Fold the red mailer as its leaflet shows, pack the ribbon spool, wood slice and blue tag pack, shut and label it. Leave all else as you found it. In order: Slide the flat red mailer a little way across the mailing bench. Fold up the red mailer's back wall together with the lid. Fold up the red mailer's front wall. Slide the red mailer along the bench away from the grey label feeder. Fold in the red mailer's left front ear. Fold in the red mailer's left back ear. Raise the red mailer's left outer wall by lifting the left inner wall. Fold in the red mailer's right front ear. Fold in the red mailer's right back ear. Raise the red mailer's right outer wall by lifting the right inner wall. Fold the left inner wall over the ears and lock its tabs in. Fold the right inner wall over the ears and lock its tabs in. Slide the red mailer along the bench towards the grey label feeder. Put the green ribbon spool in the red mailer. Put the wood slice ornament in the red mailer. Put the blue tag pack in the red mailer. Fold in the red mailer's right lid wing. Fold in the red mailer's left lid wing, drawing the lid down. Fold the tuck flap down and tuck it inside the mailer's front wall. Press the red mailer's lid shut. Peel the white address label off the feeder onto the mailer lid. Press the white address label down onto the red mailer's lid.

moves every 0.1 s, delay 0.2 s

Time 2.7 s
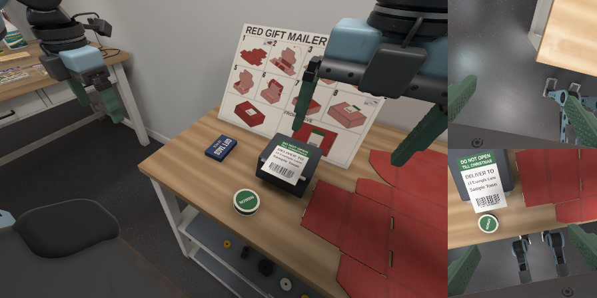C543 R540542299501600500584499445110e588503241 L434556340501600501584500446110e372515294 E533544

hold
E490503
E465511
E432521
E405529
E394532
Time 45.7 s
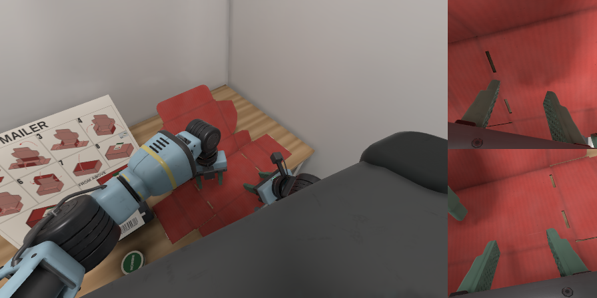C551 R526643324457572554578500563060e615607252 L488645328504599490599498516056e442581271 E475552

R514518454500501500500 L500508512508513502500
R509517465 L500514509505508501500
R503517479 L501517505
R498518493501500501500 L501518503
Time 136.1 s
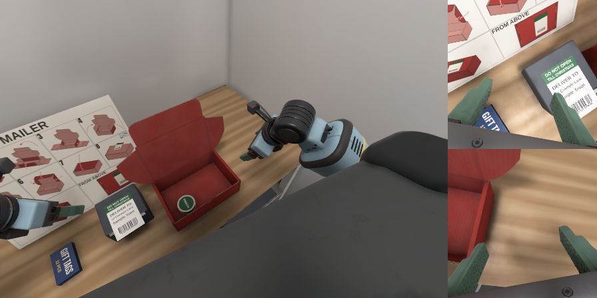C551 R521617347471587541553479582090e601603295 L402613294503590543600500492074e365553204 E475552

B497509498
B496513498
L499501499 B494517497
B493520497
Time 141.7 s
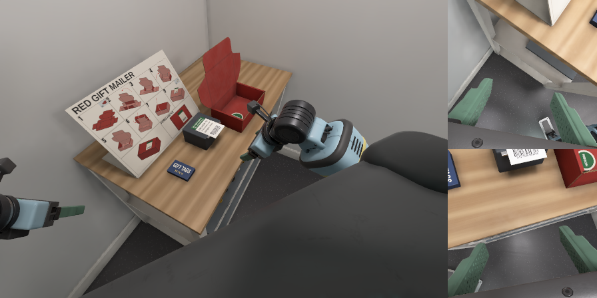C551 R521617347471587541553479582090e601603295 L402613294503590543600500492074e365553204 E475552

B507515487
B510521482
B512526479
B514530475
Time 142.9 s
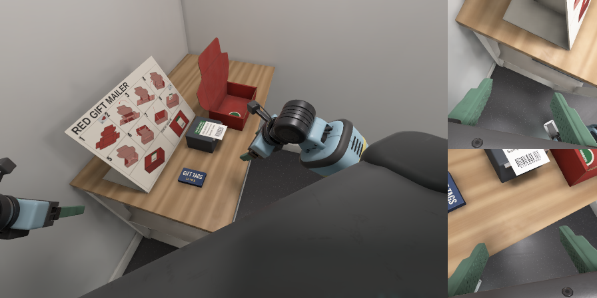C551 R521617347471587541553479582090e602603296 L402613294503590543600500492074e367553202 E475552

B511523480
B509519484
B507514488
B504509492
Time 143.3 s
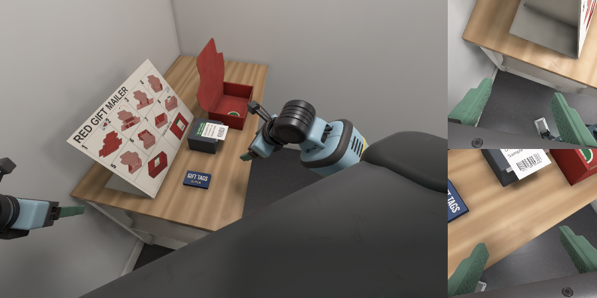C551 R521617347471587541553479582090e601603295 L402613294503590542600500492074e366553203 E475552

hold
hold
L500502502501500500496 B500500500
L493514515507498500500
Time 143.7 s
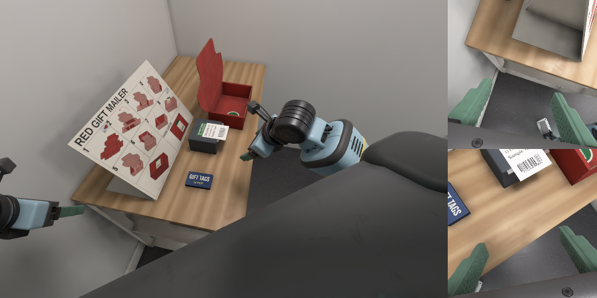C551 R521617347471587541553479582090e601603295 L402613294503590543600500492074e365553204 E475552

L486528528514496499500
L484534533517495499500
L484533535518494499500
L485532537519494499500
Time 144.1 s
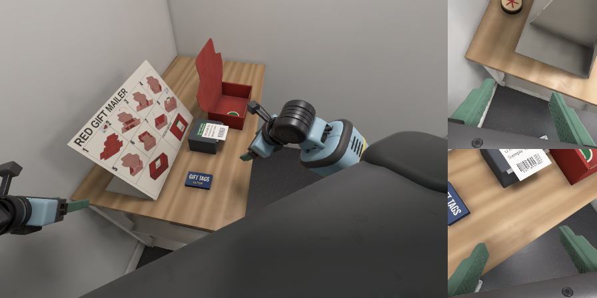C551 R521617347471587541553479582090e601603295 L398621302502584554600500496070e366557204 E475552

L486530539518495500500
L490528542511497500500e513526526
L493525544e514517537
L496519543e515512539
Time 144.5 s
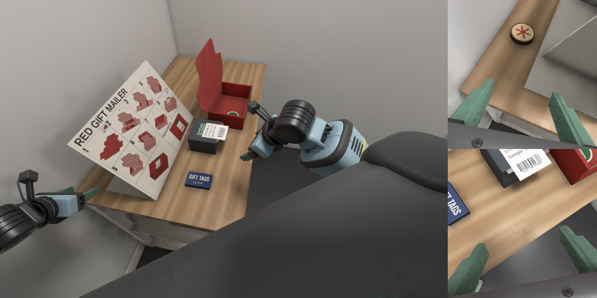C551 R521617347471587541553479582090e601603295 L392635318497568573600500504070e369569208 E475552

L498515537e515509535
L499511531e514506530
L499509525e512504524
L499505515e508502514
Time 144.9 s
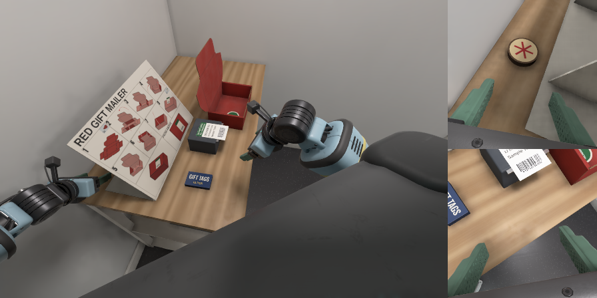C551 R521617347471587541553479582090e600603295 L390643335497567574600500504070e375575224 E475552

Le503501505
hold
hold
hold
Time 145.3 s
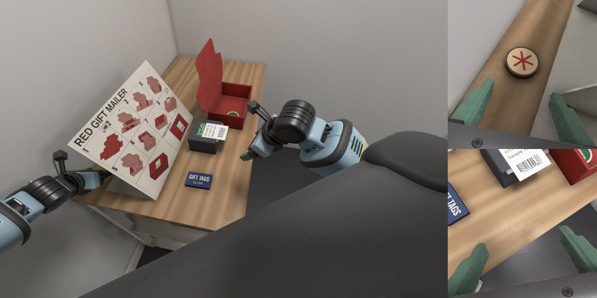C551 R521617347471587541553479582090e601603295 L389644340497567574600500504070e379576231 E475552

hold
L499503515502498500500
L498505529503497501500
L499504529503497501500
L498502522
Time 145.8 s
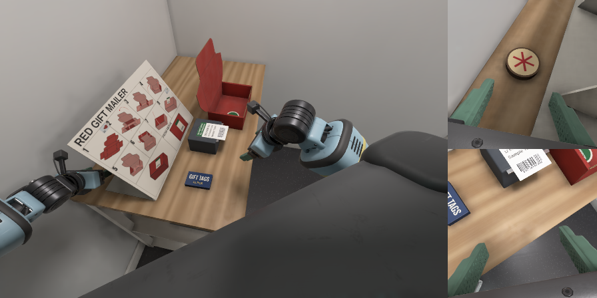C551 R521617347471587541553479582090e601603295 L389645343496566575600500506070e380577233 E475552

L499503515502498500500
L499503512
L499506510
L499507510
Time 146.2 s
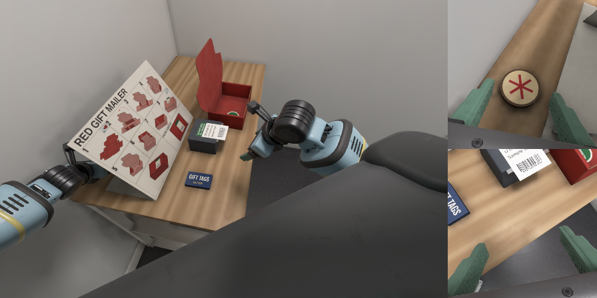C551 R521617347471587541553479582090e601603295 L388646353493564577600500509070e386580241 E475552

L499509508
L499509506
L500506504
hold
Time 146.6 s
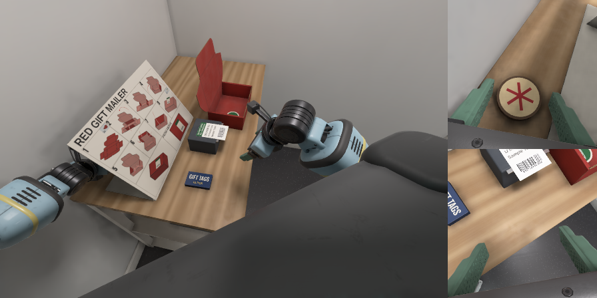C551 R521617347471587541553479582090e601603295 L388650357493563577600500510070e391581246 E475552

hold
hold
L500500501500500500496
hold
hold
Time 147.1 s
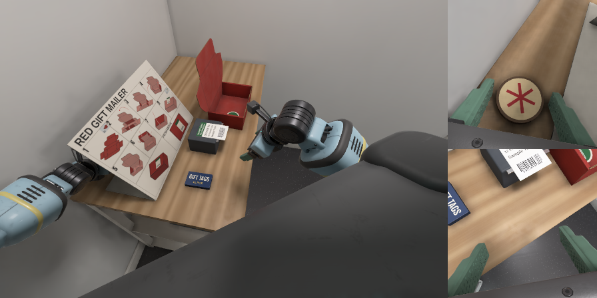C551 R521617347471587541553479582090e601603295 L388651358493563577600500509070e392581247 E475552

L500500500501499500496
hold
L500501500500500500496
hold
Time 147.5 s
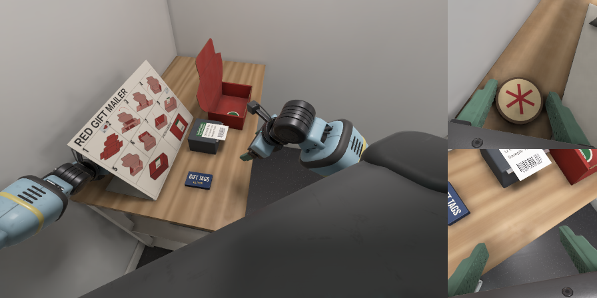C551 R521617347471587541553479582090e601603295 L388651358492563578599500510062e392582247 E475552

L500500500500500500496
hold
L500500500500500500496
hold
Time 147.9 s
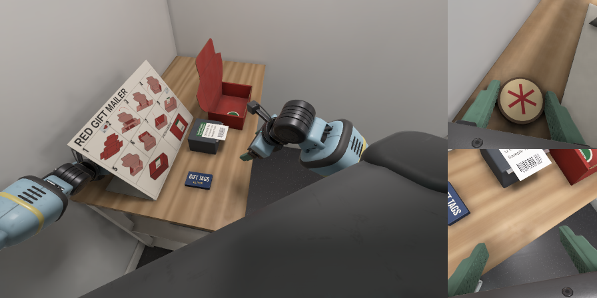C551 R521617347471587541553479582090e601603295 L388651358492563578600500510056e392581247 E475552

L500500500500500500496
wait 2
L501490493
L501481484e479492480
L501480472
L503484462499500500500
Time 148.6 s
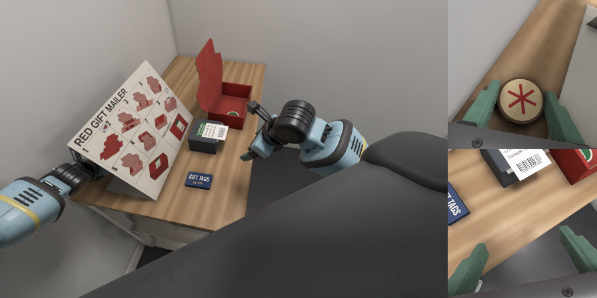C552 R521617347471587541553479582090e601603295 L388648356492563578600500510055e391581245 E475552

L504485455497500500500
L504481453495500499500
L506477453491499499500
L508474454488499499500e479472475
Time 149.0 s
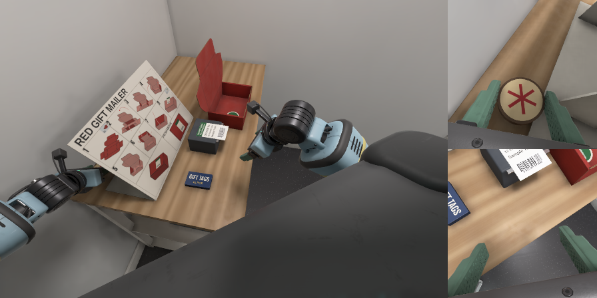C551 R521617347471587541553479582090e601603295 L390639337492566575599500510055e377577225 E475552

L513472458487499498500e483471481
L518471461487499498500e488475486
L522469463487499499500e491478491
L523471466487499499500
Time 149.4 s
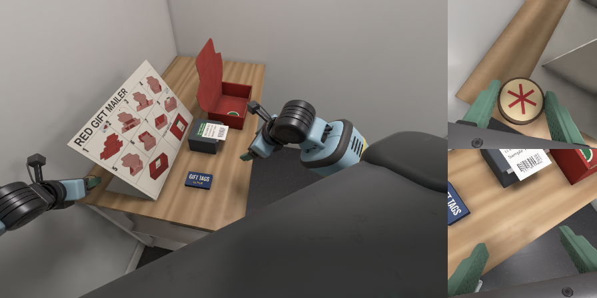C551 R521617347471587541553479582090e601603295 L396627318492578563599500512055e369566216 E475552

L515482480491500499500
L505493494
hold
L500500501500500500506
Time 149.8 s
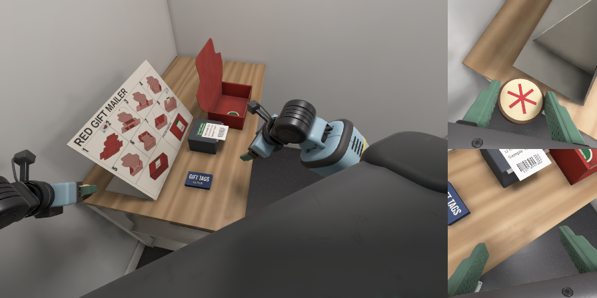C551 R521617346471587541553479582090e600603295 L402619309493585553599500513055e368561214 E475552

hold
B499497502
B497492507
L501500500 B494486512
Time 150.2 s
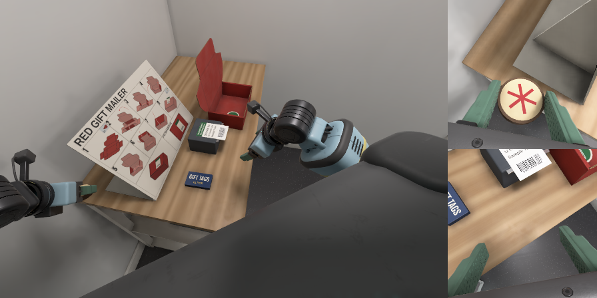C551 R521617346471587541553479582090e601603295 L402619309493585553599500513055e368561214 E475552

B491481516
B489476520
B488472523
B487468526
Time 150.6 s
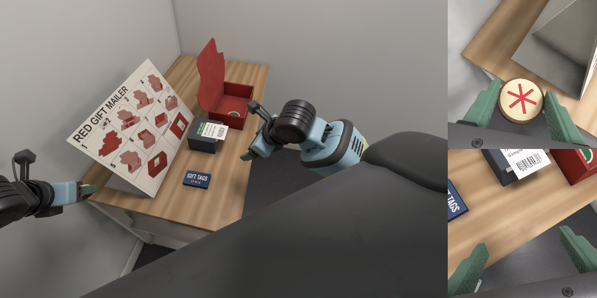C551 R521617346471587541553479582090e601603295 L402619309493585553599500513055e368561215 E475552

B486466529
B486465530
B485464531
B485463531
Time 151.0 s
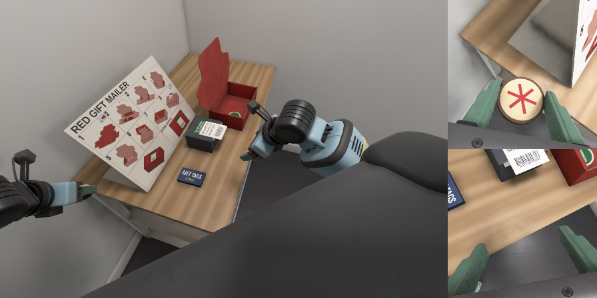C551 R521617346471587541553479582090e600603295 L402619309493585553599500513055e368561214 E475552

B485464530
B486466528
B487469526
B489473523
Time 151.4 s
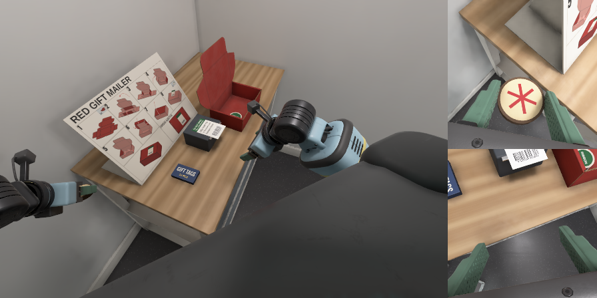C551 R521617346471587541553479582090e599603294 L402619309493585553599500513055e365561216 E475552

B490477520
B492482516
B494487511
B497493506
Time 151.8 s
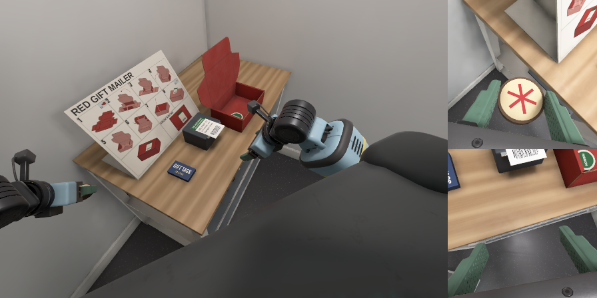C551 R521617346471587541553479582090e600603294 L402619309493585553599500513055e366561215 E475552

B499497502
B501497502
B502493505
B502487509
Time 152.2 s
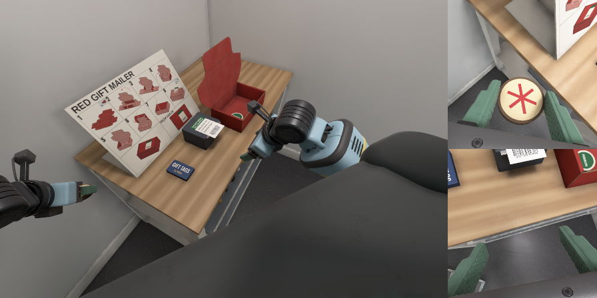C551 R521617346471587541553479582090e601603295 L402619309493585553599500513055e368561214 E475552

B502482512
B503478515
B505475518
B505471520
